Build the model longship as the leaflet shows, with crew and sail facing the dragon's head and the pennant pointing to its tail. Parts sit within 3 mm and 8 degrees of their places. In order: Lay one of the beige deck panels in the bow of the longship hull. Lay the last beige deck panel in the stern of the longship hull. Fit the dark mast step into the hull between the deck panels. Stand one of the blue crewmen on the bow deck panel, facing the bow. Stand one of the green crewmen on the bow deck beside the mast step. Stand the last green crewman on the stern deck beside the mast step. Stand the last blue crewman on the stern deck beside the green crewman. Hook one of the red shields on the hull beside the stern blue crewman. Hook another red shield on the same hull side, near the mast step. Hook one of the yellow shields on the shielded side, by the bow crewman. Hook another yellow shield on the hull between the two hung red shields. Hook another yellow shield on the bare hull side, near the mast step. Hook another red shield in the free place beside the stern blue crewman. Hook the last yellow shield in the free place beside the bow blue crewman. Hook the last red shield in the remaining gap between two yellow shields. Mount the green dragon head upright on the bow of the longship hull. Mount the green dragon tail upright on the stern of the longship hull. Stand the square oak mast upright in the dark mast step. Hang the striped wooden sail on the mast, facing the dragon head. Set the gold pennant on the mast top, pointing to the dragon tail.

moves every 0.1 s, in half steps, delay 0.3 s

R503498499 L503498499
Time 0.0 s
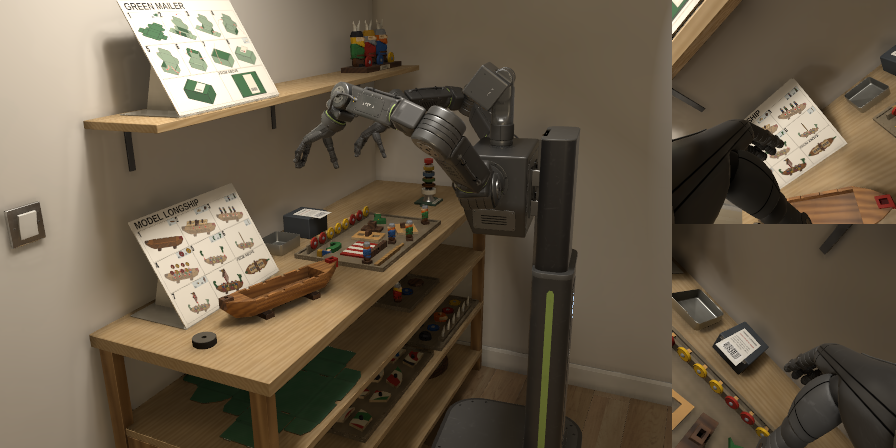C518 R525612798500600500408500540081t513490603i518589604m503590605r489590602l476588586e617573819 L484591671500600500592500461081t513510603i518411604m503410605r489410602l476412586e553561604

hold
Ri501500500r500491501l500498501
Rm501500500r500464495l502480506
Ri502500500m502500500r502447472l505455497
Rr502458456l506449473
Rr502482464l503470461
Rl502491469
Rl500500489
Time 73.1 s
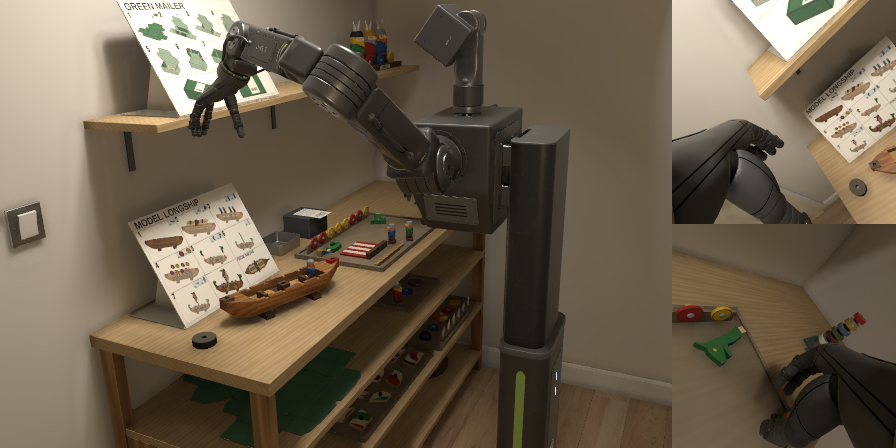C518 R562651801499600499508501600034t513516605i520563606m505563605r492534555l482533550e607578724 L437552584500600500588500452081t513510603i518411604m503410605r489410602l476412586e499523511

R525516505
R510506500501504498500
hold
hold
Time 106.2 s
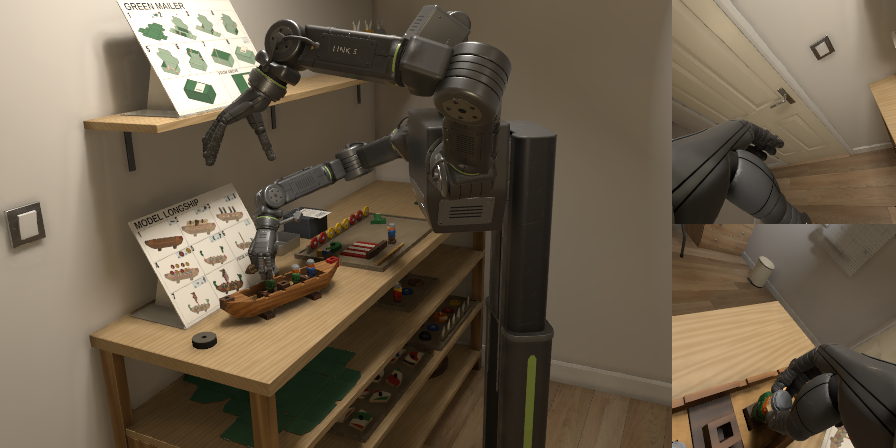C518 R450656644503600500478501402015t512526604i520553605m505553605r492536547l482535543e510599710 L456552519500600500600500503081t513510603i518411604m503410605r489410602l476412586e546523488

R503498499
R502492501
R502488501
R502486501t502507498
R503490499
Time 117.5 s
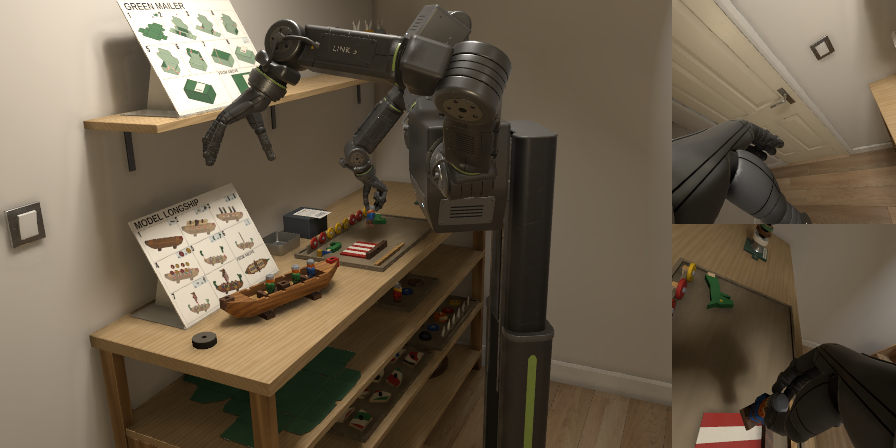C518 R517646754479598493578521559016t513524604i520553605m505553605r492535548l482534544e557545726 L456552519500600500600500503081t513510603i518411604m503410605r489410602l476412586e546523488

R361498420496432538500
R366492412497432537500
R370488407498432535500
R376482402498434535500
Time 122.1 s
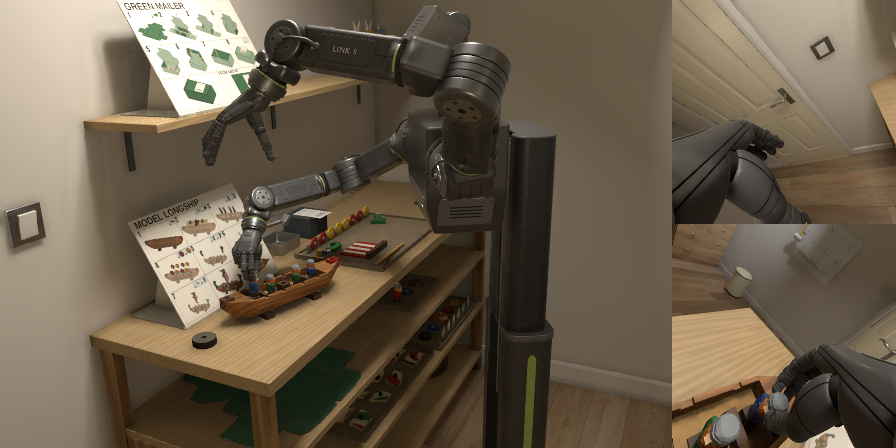C518 R440654637501599485473486405016t513524604i520553605m505553605r491536547l482535543e508607703 L456552519500600500600500503081t513510603i518411604m503410605r489410602l476412586e546523488

hold
R503500502503500499500
R501502498507500500500
R502502494510500500500
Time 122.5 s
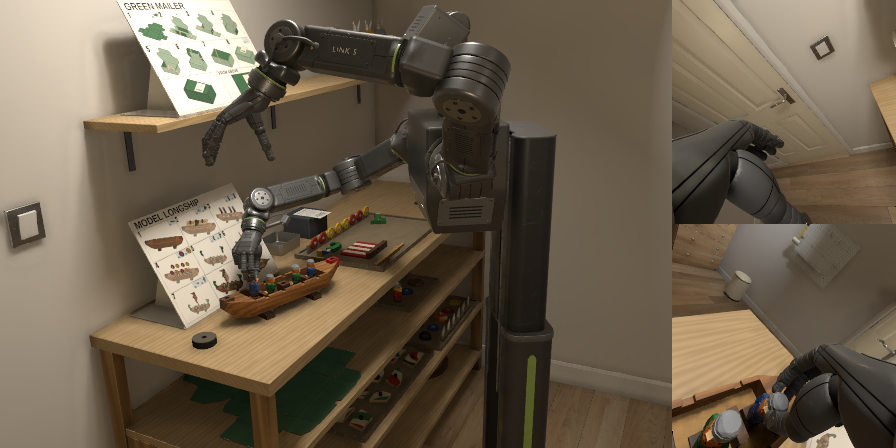C518 R440654637501599485473485405016t513524604i520553605m505553605r491536547l482535543e508607703 L456553519500600500600500503081t513510603i518411604m503410605r489410602l476412586e546523488

R501502491512498501500
R502502489514498500500
R502504489516498498500
R501504488517500500500
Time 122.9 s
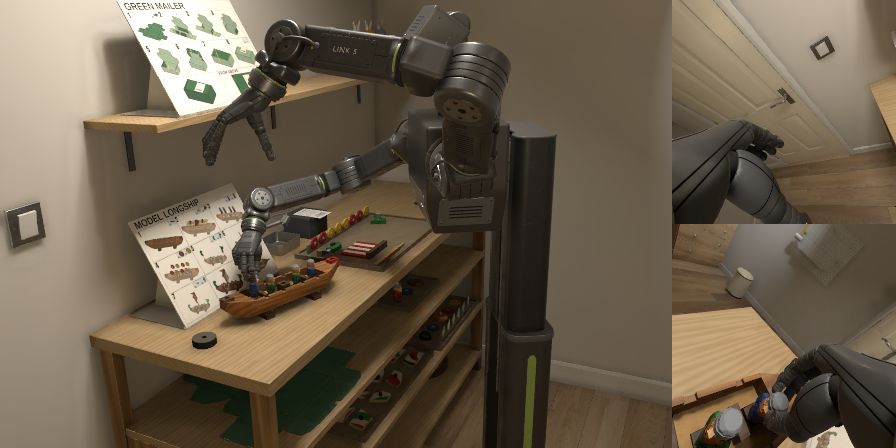C518 R440655637501599489473489404016t513524604i520553605m505553605r491536547l482535543e506607702 L456552519500600500600500503081t513510603i518411604m503410605r489410602l476412586e546523488

R501504488517500500500
hold
R502500497
hold
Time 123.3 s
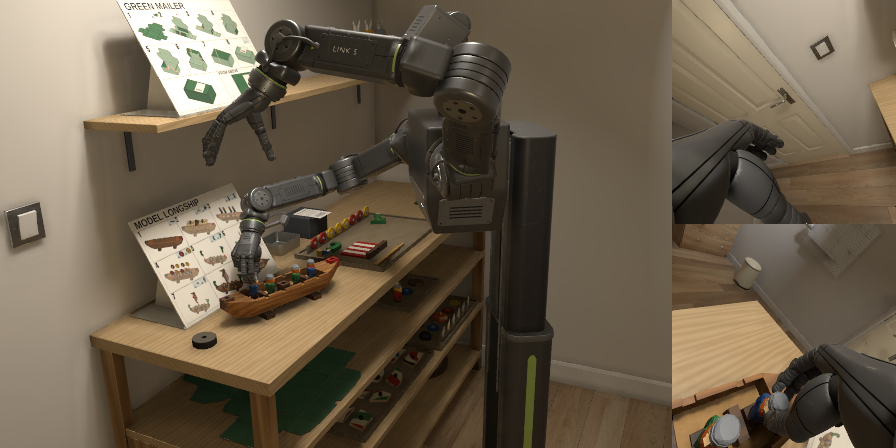C518 R440655635501600498474499403016t513524604i520553605m505553605r491536547l482535543e504606700 L456552519500600500600500503081t513510603i518411604m503410605r489410602l476412586e546523488

hold
hold
R502504501t500506499i500498500m500496499
R502508501t500502500i500499500m500499500
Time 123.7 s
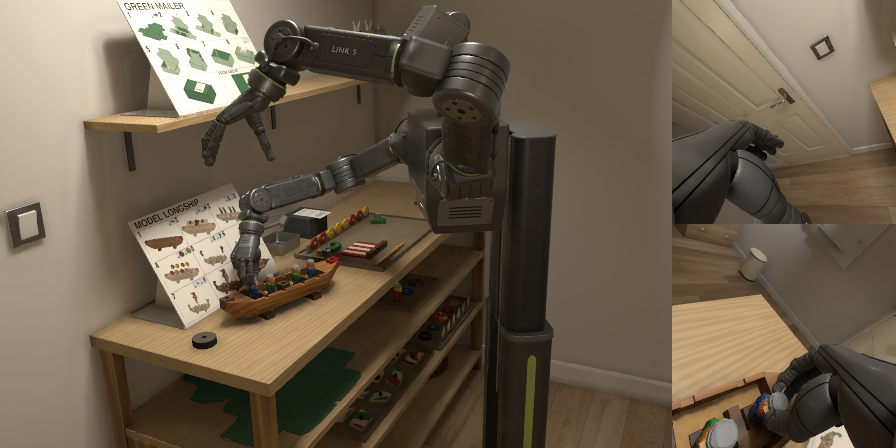C518 R440656635501600502474502403016t513524604i520553605m505553605r491536547l482535543e503605700 L456552519500600500600500503081t513510603i518411604m503410605r489410602l476412586e546523488

R502508501t500499500i500501500m500501500
Rt500499500i500501500m500501500
Rt500498500i500502500m500502500
R503496499t500498500i500503500m500503500
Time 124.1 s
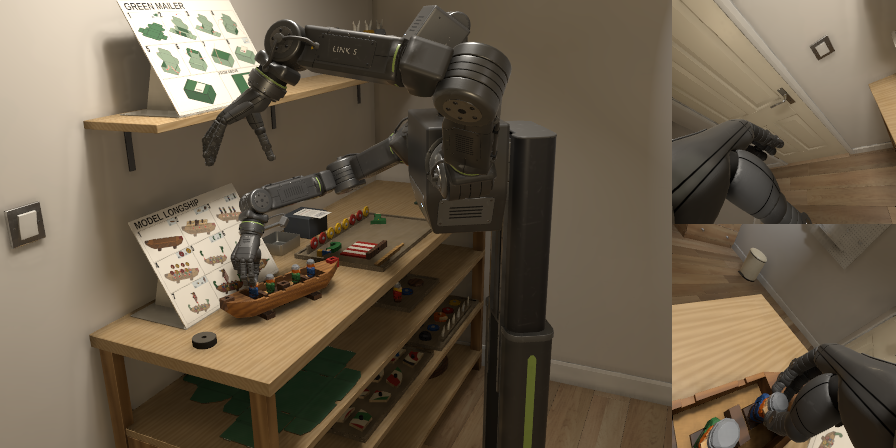C518 R440657635501600502474502403017t513523605i520553605m505553606r491536547l482535543e503606700 L456552519500600500600500503081t513510603i518411604m503410605r489410602l476412586e546523488

R503482499t500495500i500506500m500507500r500500501l500500501
R502466504500502500500t500495500i500507500m500507500r500499504l500499503
R502448523500514500500t500496500r500499503
R502438547499530502500r500499505l501499504
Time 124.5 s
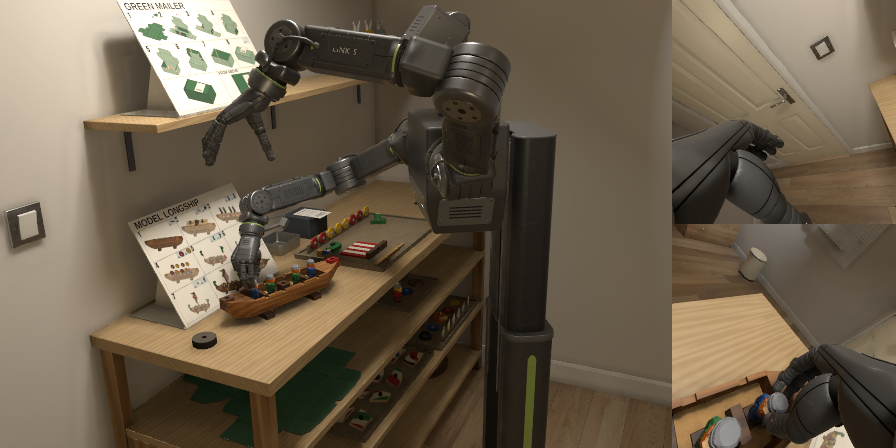C518 R440657635501600502474502403022t513521605i520556605m505556606r491536547l482535543e503606700 L456552519500600500600500503081t513510603i518411604m503410605r489410602l476412586e546523488

R503444584499556502500l500500503
R505458614496576502500t500499500r500499504
R506474634496590502500r500500502l500500501e582454579
R506484641496594502500
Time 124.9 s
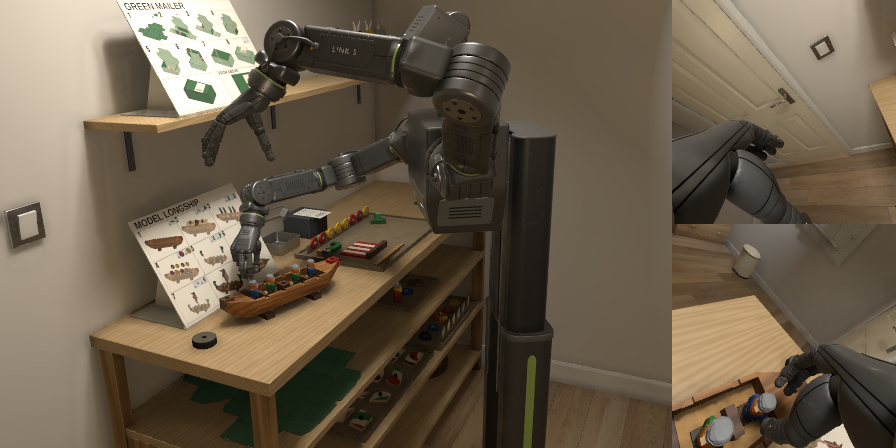C518 R440648639501600502463502407033t513517605i520562605m505562606r491534552l482533547e507601706 L455553519500600500600500503081t513510603i518411604m503410605r489410602l476412586e546523488

R506490641498596503500r500500501l501500501
R504492640498596503500
R505494636499592504500l500500501
R505496629501588503500l500499501
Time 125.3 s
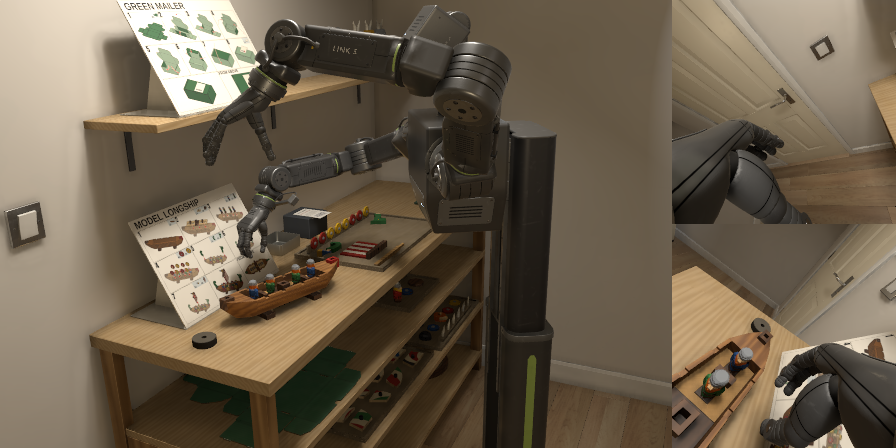C518 R440644662500600499421500438034t513516605i520562605m505563606r491534555l482534549e522593719 L456552519500600500600500503081t513510603i518411604m503410605r489410602l476412586e546523488

R505498614501578503500
R504500597501568503500
R503502577501554503500
R503502560502542501500
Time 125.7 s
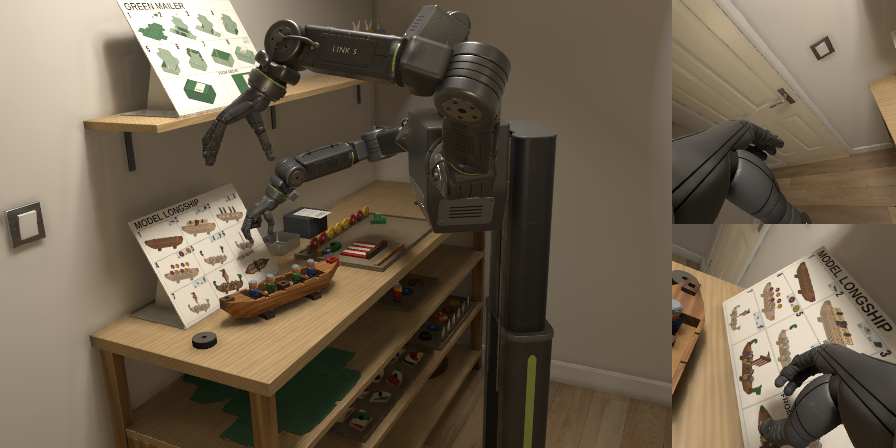C518 R441643686498600499401498488034t513516605i520562605m505563606r491534556l482533550e531588725 L456552519500600500600500503081t513510603i518411604m503410605r489410602l476412586e546523488

R503500536502526501500
hold
R502498504
hold
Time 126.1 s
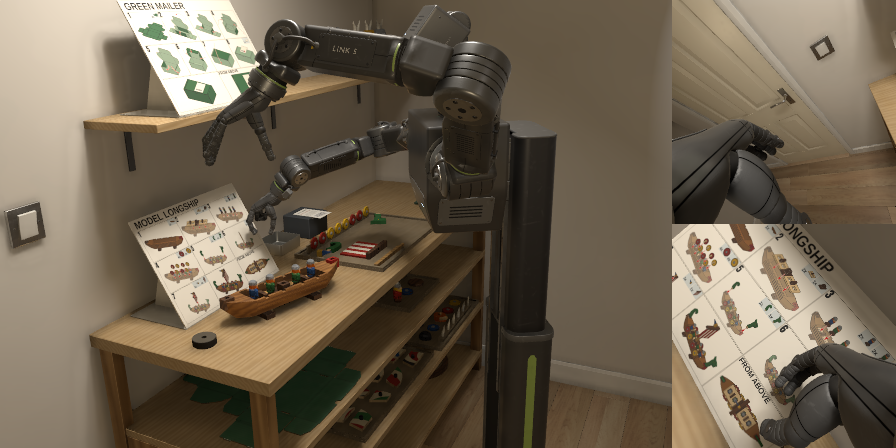C518 R441643699496600500402496520034t513516605i520562605m505563606r491534556l482533550e533586726 L456552519500600500600500503081t513510603i518411604m503410605r489410602l476412586e546523488

hold
B497501495
B490504482
B480509464
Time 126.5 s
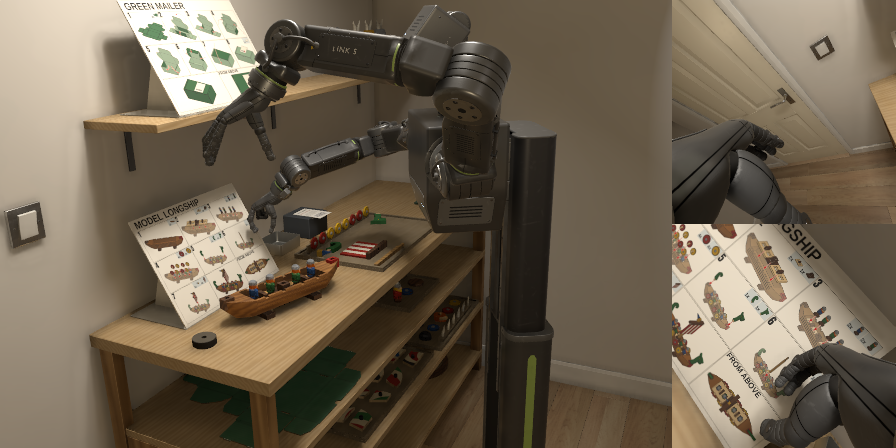C518 R441643700496600501403496523034t513516605i520562605m505563606r491534556l482533550e534586726 L456552519500600500600500503081t513510603i518411604m503410605r489410602l476412586e546523488

B471513448
B465515439
B464516437
B467515442
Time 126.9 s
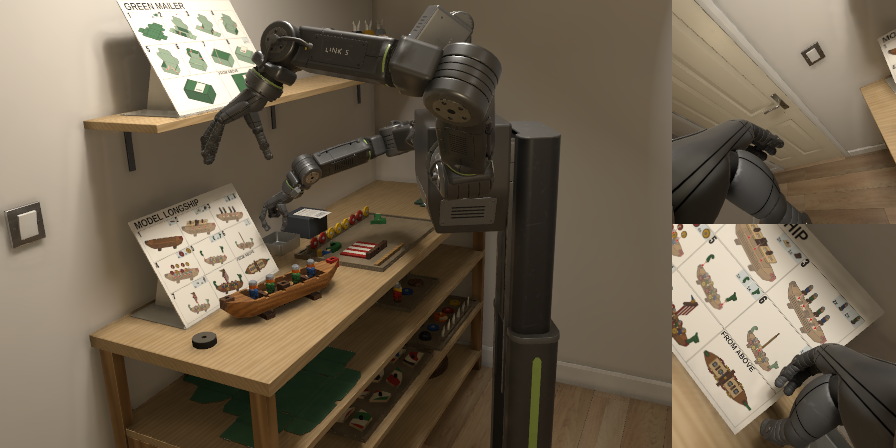C518 R457644709496600501405496532034t513516605i520562605m505563606r491534556l482533550e553586726 L455553528501600500600499494081t513510603i518411604m503410605r489410602l476412586e544524487

B475511454
B485506472
hold
hold
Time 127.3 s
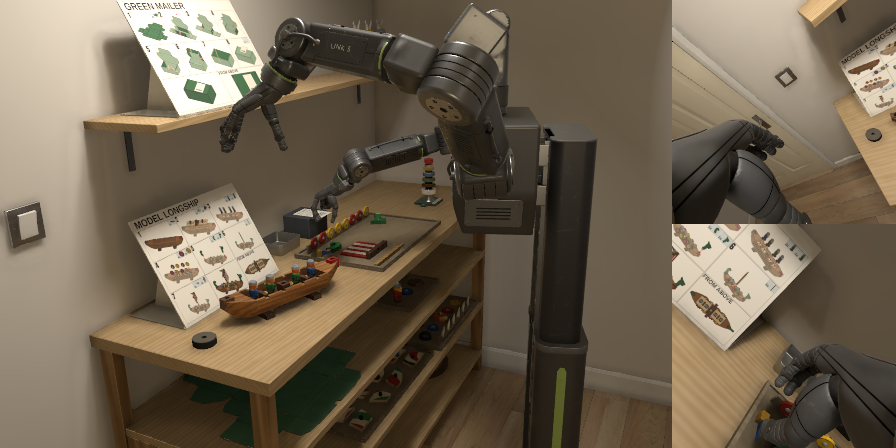C518 R492643720496600502412495547034t513516605i520562605m505563606r491534556l482533550e587586721 L460552541500600500597500477081t513510603i518411604m503410605r489410602l476412586e538523488

hold
hold
hold
hold
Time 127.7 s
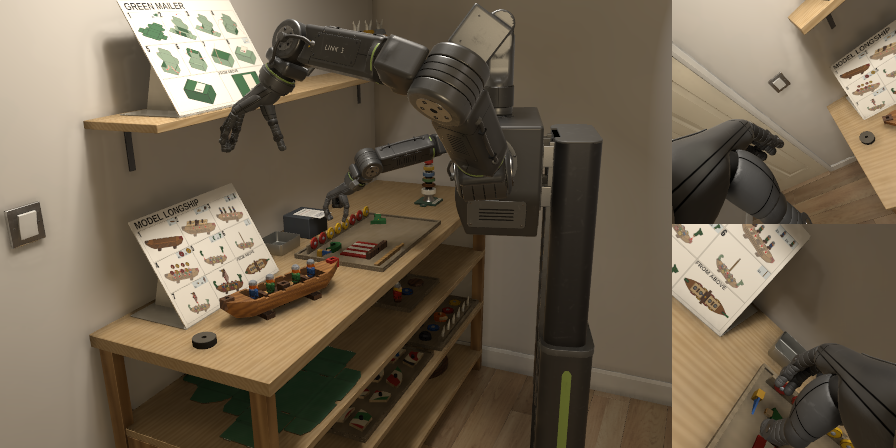C518 R494644721496600502413496549034t513516605i520562605m505563606r491534556l482533550e590586720 L458553543500600500597500476081t513510603i518411604m503410605r489410602l476412586e537523488

hold
hold
hold
hold
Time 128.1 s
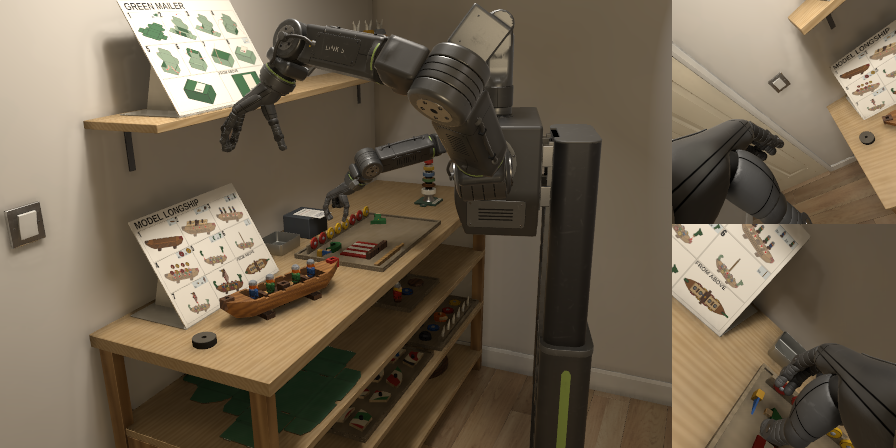C518 R495643721496600502413496548034t513516605i520562605m505563606r491534556l482533550e591586721 L460552543500600500597500476081t513510603i518411604m503410605r489410602l476412586e538523488

hold
hold
R491506513t500505500i500496500m500495500
R476514532i500495500m500494500
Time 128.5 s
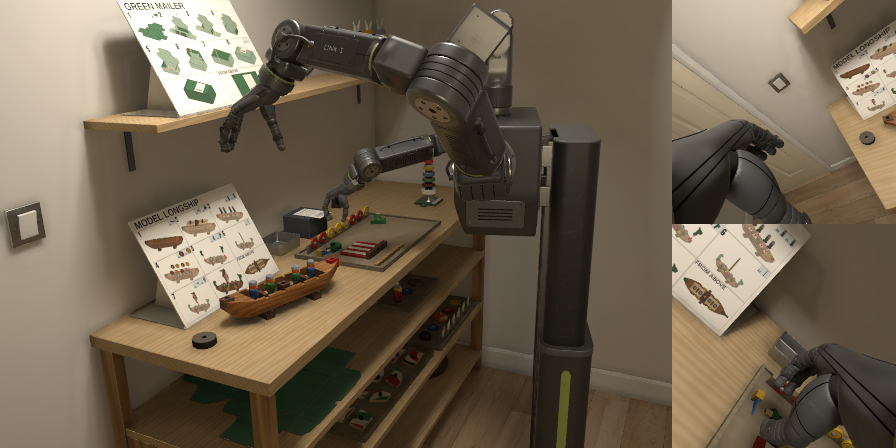C518 R494643721496600502413496549034t513516605i520562605m505563606r491534556l482533550e591586721 L459552543500600500597500476081t513510603i518411604m503410605r489410602l476412586e538523488

R457526556t500505500i500495500m500494500
R446534572i500499500m500498499
R440542582t500507498i500497499m500497498r500500498l501500499
R438546584t500501500i500499500m500499500r501500500l501500500
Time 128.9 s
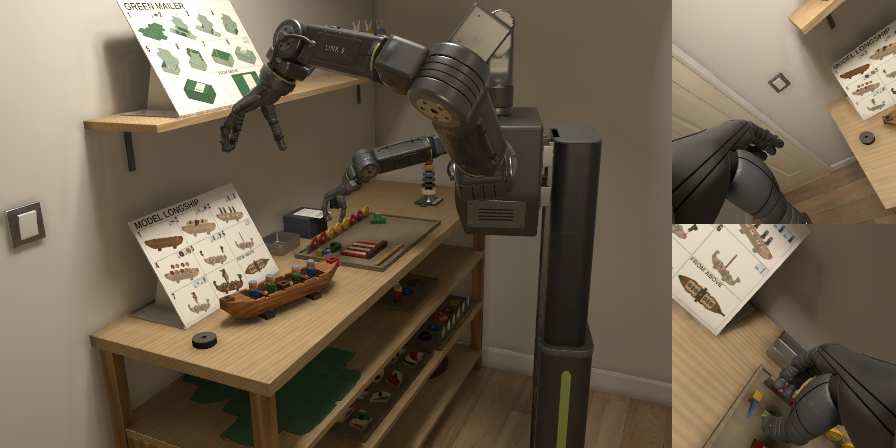C518 R491645726496600502413496548024t513521605i520558605m505557606r491534556l482533550e587589720 L459552543500600500597500476081t513510603i518411604m503410605r489410602l476412586e537523488

R445546574t500504499i500498500m500497500r500500499l500500499
R456544562t501506499i499497500m500496500r500500498l500500498
R469540542t500499500i500499500m500501500r500500501l500500501
R483534525i500501500r500500501l500500501
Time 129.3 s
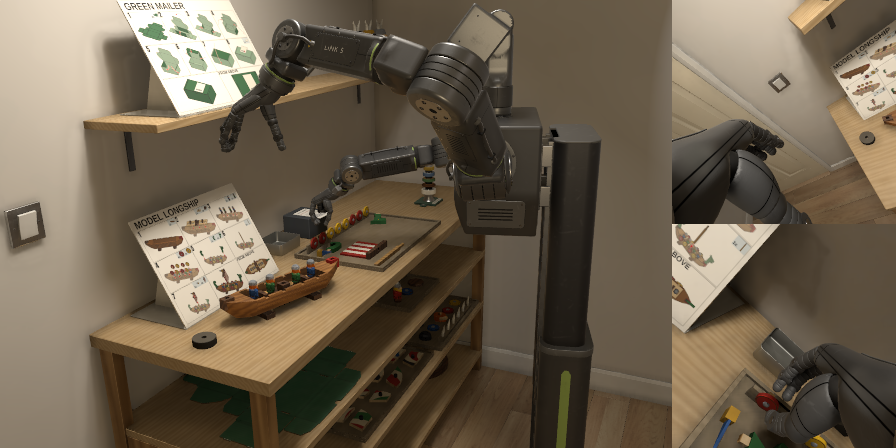C518 R480653740497600501413497548018t513524604i520556605m505555605r492534555l482533550e575596716 L459552543500600500597500476081t513510603i518411604m503410605r489410602l476412586e538523488

R493522510
hold
hold
hold
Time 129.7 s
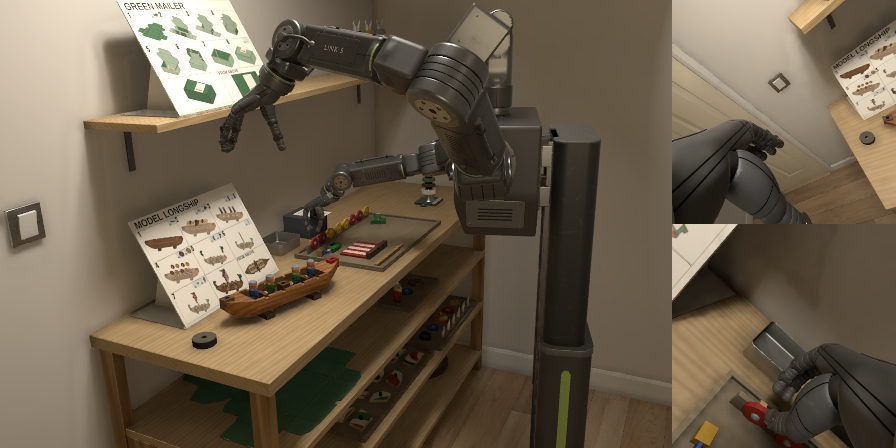C518 R476660746497600501413496548019t513524604i520555605m505555605r492534555l482533550e568600713 L459552543500600500597500476081t513510603i518411604m503410605r489410602l476412586e538523488

hold
R502516501501502498500
R502530501
R502538501
R503534499
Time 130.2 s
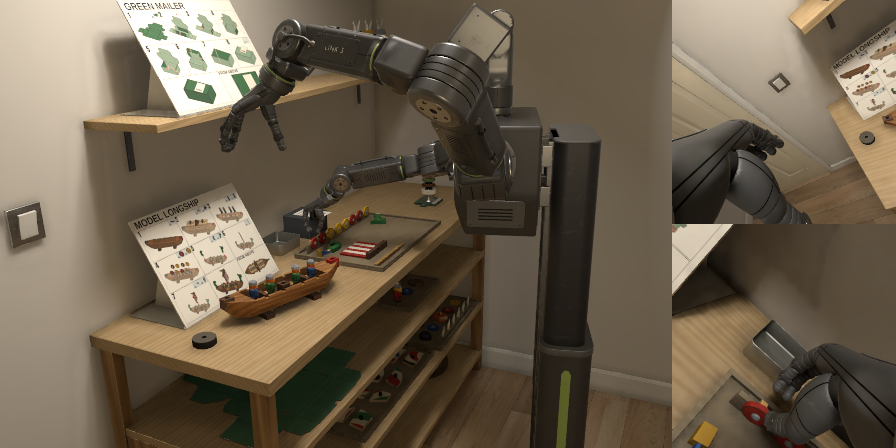C518 R476661746496600502413496549019t513524604i520556605m505555605r492534555l482533550e568601713 L459552543500600500597500476081t513510603i518411604m503410605r489410602l476412586e538523488

R501522498
hold
hold
hold
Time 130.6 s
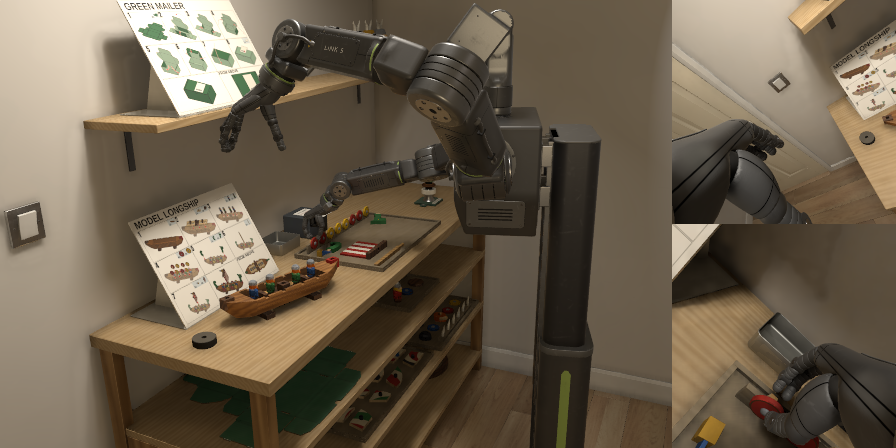C518 R476667746497600502413497549019t513524604i520556605m505555605r492534555l482533550e566603711 L459552543500600500597500476081t513510603i518411604m503410605r489410602l476412586e538523488

Rt500502500i500498500m500498500
Rt500504500i500496500m500496500
Rm500496500
Ri500496500m500496500
Rt500503500i500496500m500496500
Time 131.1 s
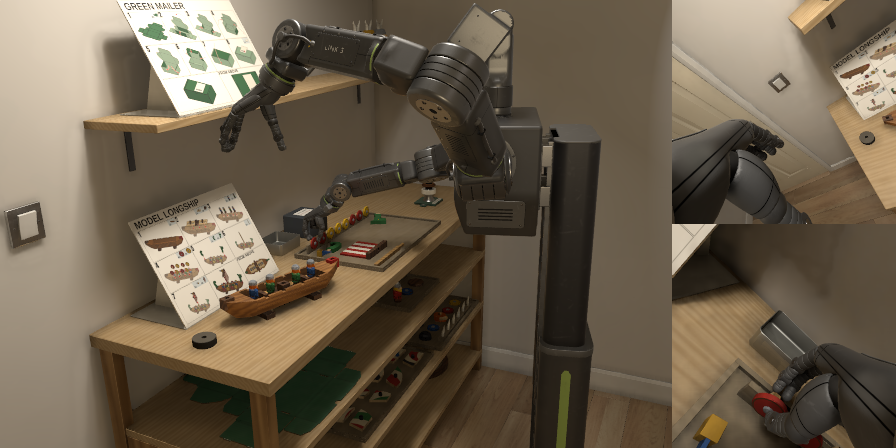C518 R476667746497600502413496549016t513525604i520554605m505554605r492534555l482533550e566603710 L459552543500600500597500476081t513510603i518411604m503410605r489410602l476412586e538523488

Ri500496500m500496500
Rt500503500i500496500m500495500
Rt500503500i500496500m500495500
Ri500495500m500495500
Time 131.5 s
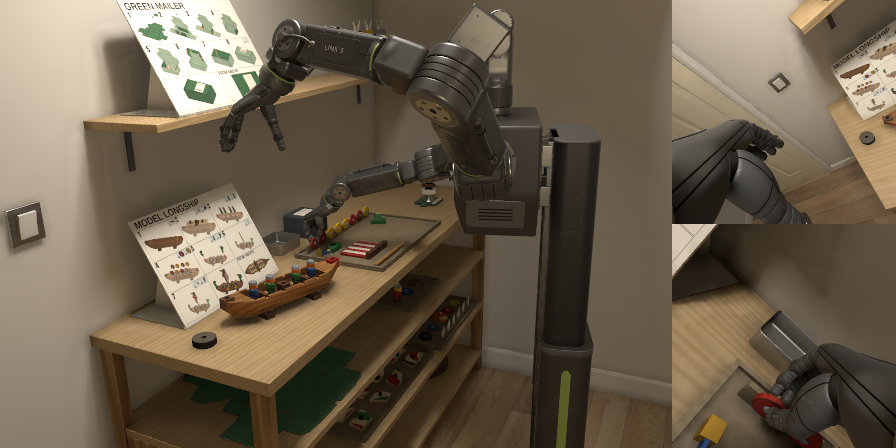C518 R476667746497600502413496549007t513529604i520549605m505549605r492534555l482533550e566603710 L459552543500600500597500476081t513510603i518411604m503410605r489410602l476412586e538523488

Rt500498500i500495500m500501500
Rt500503499i499499499m500498498
Rt501509497i499498498m500496497r500501498l500500499
R504496498t501512496i498495497m500493497r500500497l501500498
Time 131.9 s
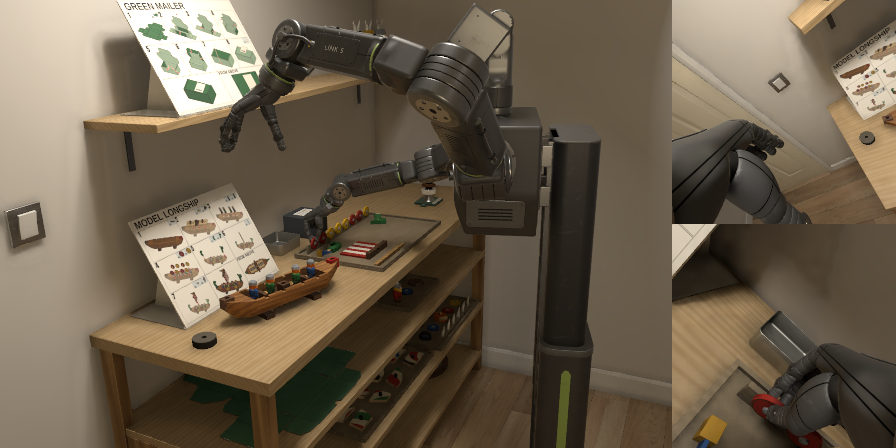C518 R476667746497600502413496549004t513529604i520545606m505546606r492534555l482533550e565603710 L459552543500600500597500476081t513510603i518411604m503410605r489410602l476412586e538523488

R504482498
R502464497t501509497r500500498l501501498
R502436494m499494497r500500498l501500498
R500414483500502500500r500500498l500500498
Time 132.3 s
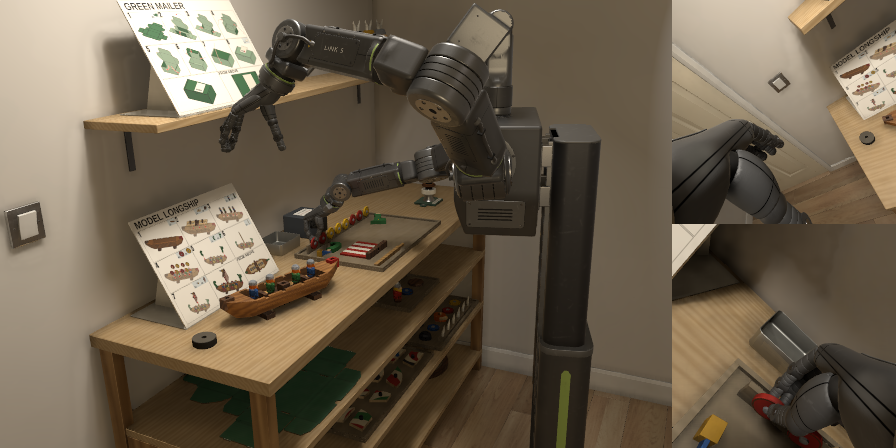C518 R476667746497600502413496549002t513531604i519546605m506546605r492534553l482533548e566603711 L459552543500600500597500476081t513510603i518411604m503410605r489410602l476412586e538523488

R491402448500504500500r500500498l500500498
R483404411500508500500e507472514
R475420377500510500500t500510497r500500498l500500498e492482504
R471436357498510499500
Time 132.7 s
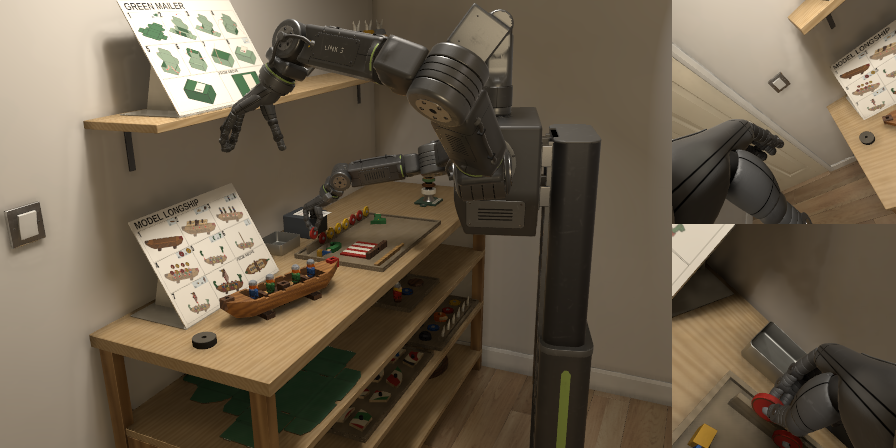C518 R475654743497600502414496550002t513531604i519546605m506545605r492534550l482533546e569599714 L459552543500600500597500476081t513510603i518411604m503410605r489410602l476412586e538523488

R468452348498510499500
R468462343498512499500r500501499l500501499
R467470342498512499500e431516466
R468476341498512499500e420496465
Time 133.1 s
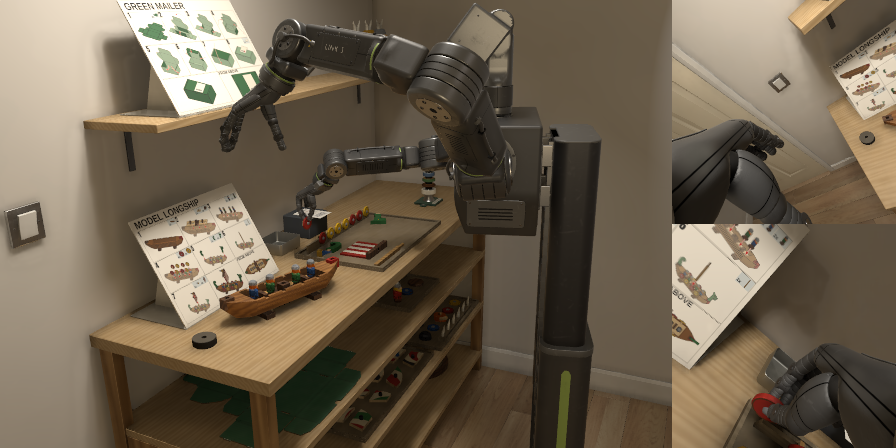C518 R470642721497600502417497555002t513531604i519546605m506545605r492534549l482533544e567597714 L459552543500600500597500476081t513510603i518411604m503410605r489410602l476412586e538523488

R466482339498512499500e408468464
R467486338498510499500r499501499l500501499e395430463
R468492341498510499500e384398453
R470496344498512499500e381392434
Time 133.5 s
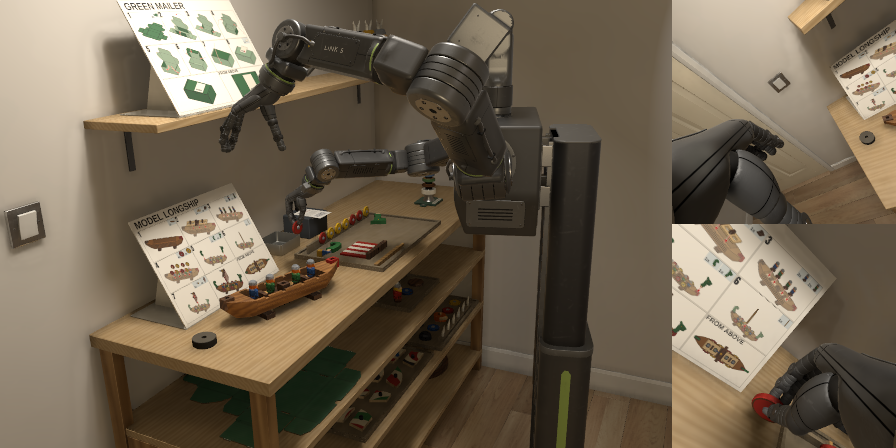C518 R464638693498600502421497561002t513531604i519546605m506545605r492535548l482534543e554597708 L459552543500600500597500476081t513510603i518411604m503410605r489410602l476412586e538523488

R471502347498514499500e385400413
R471508347498512499500e393422391
R469516349499512497500e400446370
R471524350499512497500i500496498r500501500e413458357
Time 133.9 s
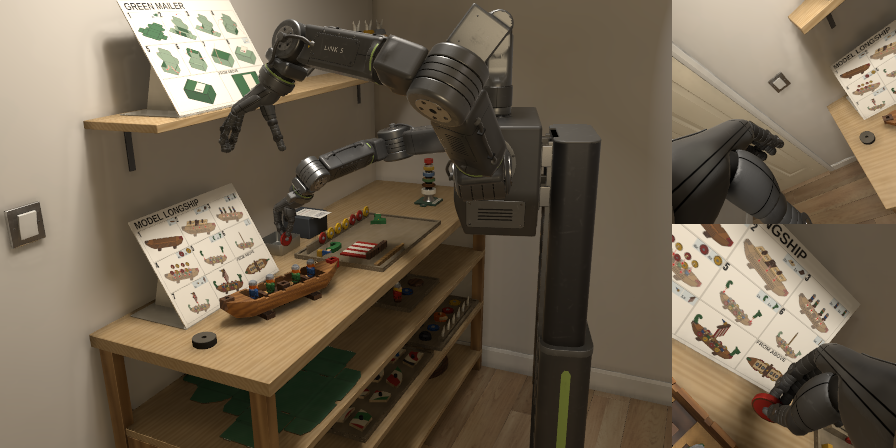C518 R458637665499600501425498567002t513531604i519546605m506545605r491535547l482535542e534580698 L459552543500600500597500476081t513510603i518411604m503410605r489410602l476412586e538523488

R473536361498510499500e428472353
R477548381497508501500e446486359
R485558415497506501500e465506387
R490564450e482526423
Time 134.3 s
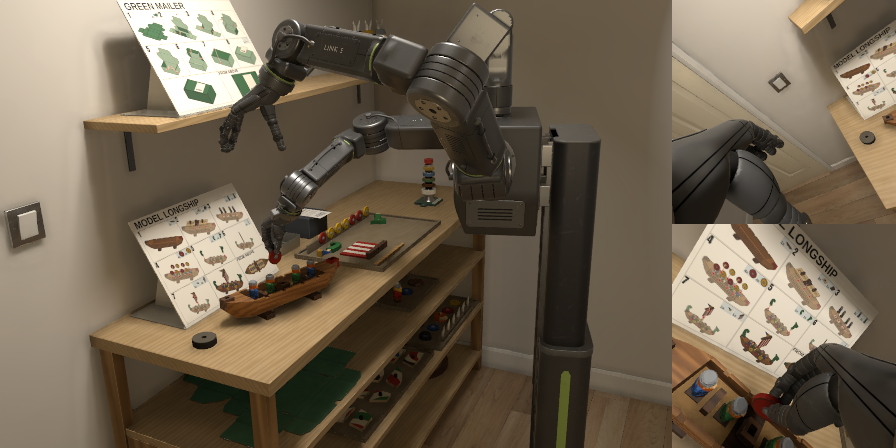C518 R452642639500600501431499572002t513531604i520546605m506545605r491536547l482535542e518572674 L459553543500600500597500476081t513510603i518411604m503410605r489410602l476412586e538523488

R497560479
R501550496
R504532501
hold
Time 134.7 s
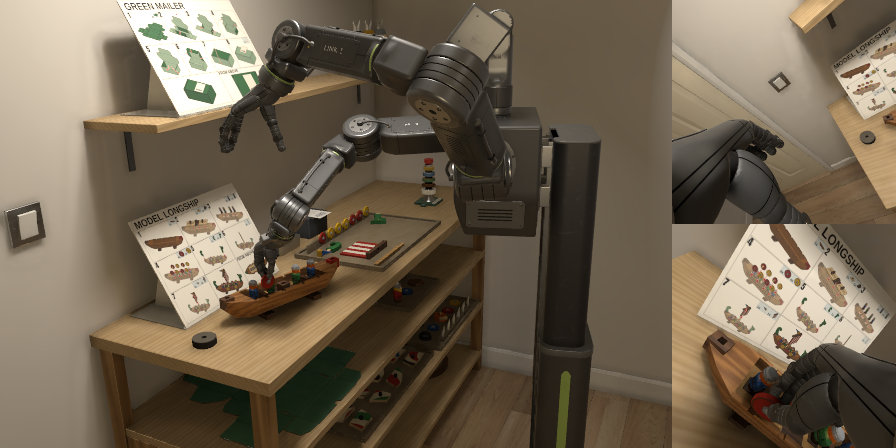C518 R450652627500600501433500574002t513531604i520546605m506545605r491536547l482535542e514574659 L459553543500600500597500476081t513510603i518411604m503410605r489410602l476412586e538523488

hold
hold
hold
hold
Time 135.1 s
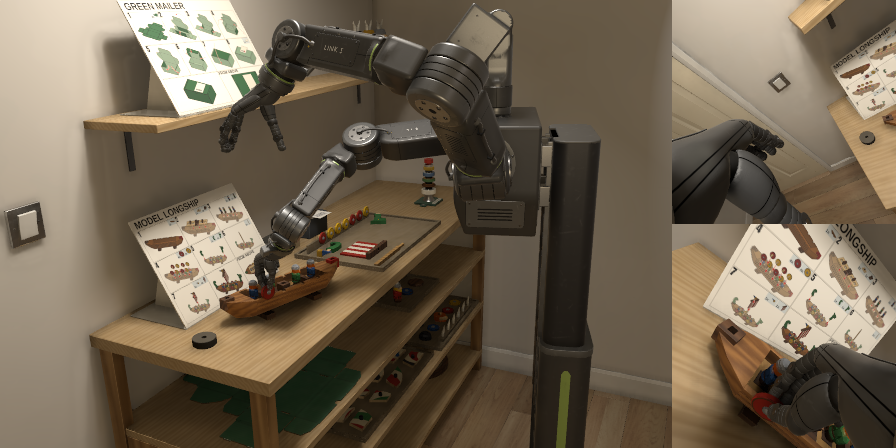C518 R450656627500600500433500574002t513531604i520546605m506545605r491536547l482535542e514577658 L459553543500600500597500476081t513510603i518411604m503410605r489410602l476412586e538523488

Rt500510496i499497499m499494497
R502498504
hold
hold
R503498502
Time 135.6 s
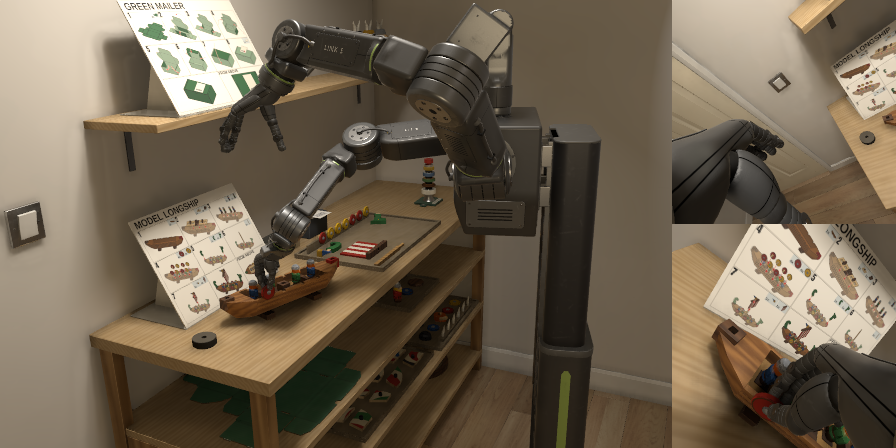C518 R450656627500600500432500574002t513531604i520546605m505545605r491536547l482535542e514577658 L459553543500600500597500476081t513510603i518411604m503410605r489410602l476412586e538523488

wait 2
R502500504498496506500
R503502507497492512500
R503502509496488517500
R505504511494488515500
